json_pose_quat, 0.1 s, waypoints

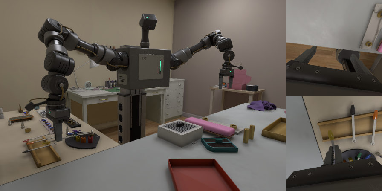R 384 -645 74, 1 -1 -100, -99 -16 -1, 6. L 433 419 211, 0 0 -100, 0 -100 0, 110. Base. Camera 1109 -757 365, -80 57 -18, 58 82 2
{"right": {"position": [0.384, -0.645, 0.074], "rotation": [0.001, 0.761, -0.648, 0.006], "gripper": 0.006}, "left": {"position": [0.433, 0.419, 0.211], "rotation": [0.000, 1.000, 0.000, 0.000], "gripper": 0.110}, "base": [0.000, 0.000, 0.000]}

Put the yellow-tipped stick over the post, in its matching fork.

{"right": {"position": [0.348, -0.593, 0.074], "rotation": [0.001, 0.784, -0.621, -0.001], "gripper": 0.000}, "left": {"position": [0.433, 0.419, 0.212]}, "base": [0.000, 0.000, 0.001]}
